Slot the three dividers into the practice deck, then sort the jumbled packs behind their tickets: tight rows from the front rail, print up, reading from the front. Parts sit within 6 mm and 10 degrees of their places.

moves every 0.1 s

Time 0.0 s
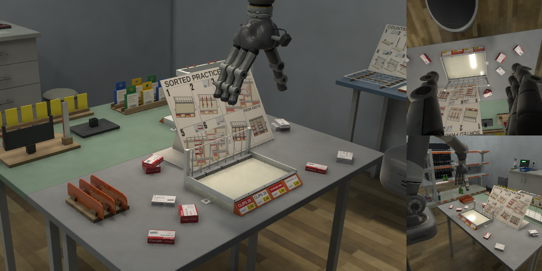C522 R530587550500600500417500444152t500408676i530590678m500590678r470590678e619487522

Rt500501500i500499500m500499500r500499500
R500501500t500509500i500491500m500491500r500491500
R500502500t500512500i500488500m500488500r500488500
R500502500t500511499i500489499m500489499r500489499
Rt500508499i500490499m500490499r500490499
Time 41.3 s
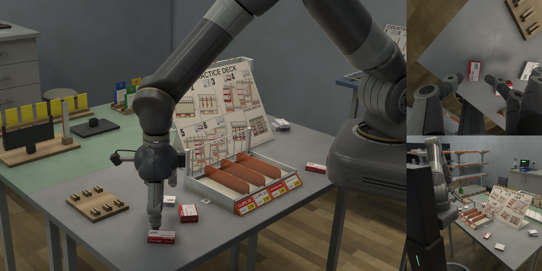C522 R473651503500600503499497600047t500464676i530622659m500534678r470622659e542511501

R500509500
R500507500
R500504500
R500501500
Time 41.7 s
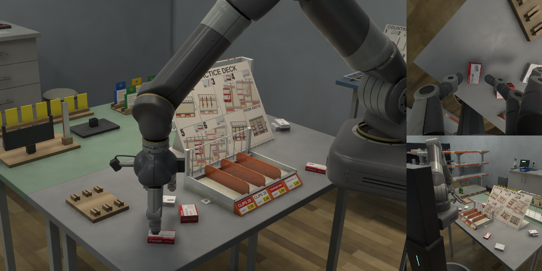C522 R472653503500600503498497600047t500464676i530622659m500534678r470622659e540512500

hold
hold
R501503500500501501500
R502506500499503501500
R502511500499503500500
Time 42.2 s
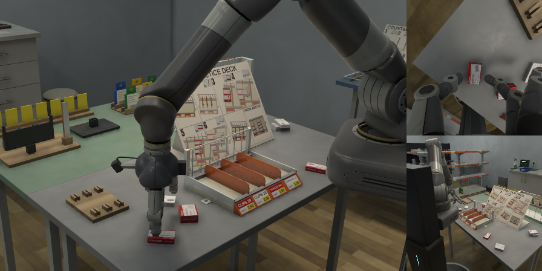C522 R473655503500600502500498600047t500464676i530622659m500534678r470622659e540513500

R502516501500503500500
R501518501
R501517500e491509503
R500513500e493506504
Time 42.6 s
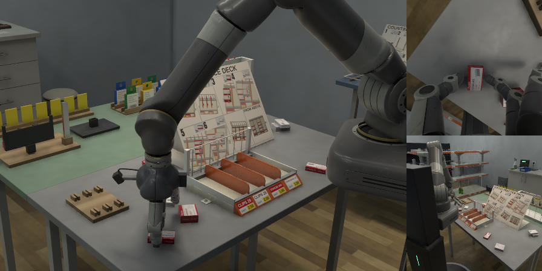C522 R473663503500600502503498600047t500464676i530622659m500534678r470622659e536517500

R500508501e496504501
hold
hold
hold
R500499500t500504500i500502498m500496500r500503497
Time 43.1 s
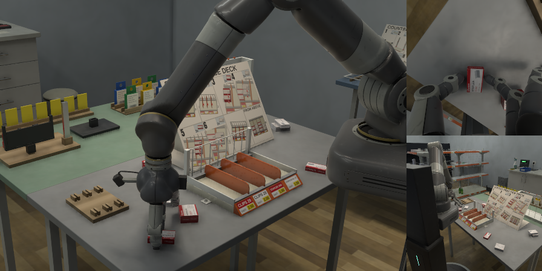C522 R473664503500600502503498600046t500464676i530622659m500534678r470622659e535517501

Rt500505500m500495500
Rt500505500m500495500
Rt500505500i500503497m500495500r500503497
Rt500505500m500495500
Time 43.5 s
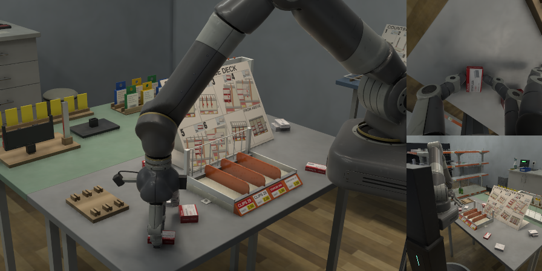C522 R473664503500600502503498600035t500470676i530621660m500528678r470621660e536517501

Rt500505500m500495500
Rt500502499i500503497m500497499r500503497
Ri500501499m500496498r500501499
Ri500499500r500499500
Ri500499501
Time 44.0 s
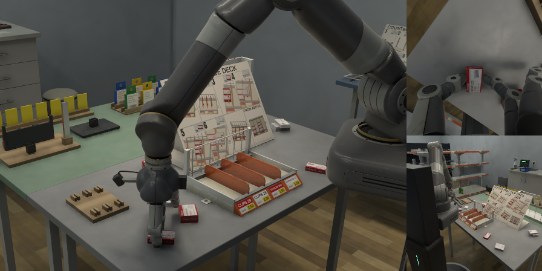C522 R473664503500600502503498600034t500470676i530617663m500527678r470617664e536517500

Rr500500499
hold
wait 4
Ri500499501m500497500r500505496
hold
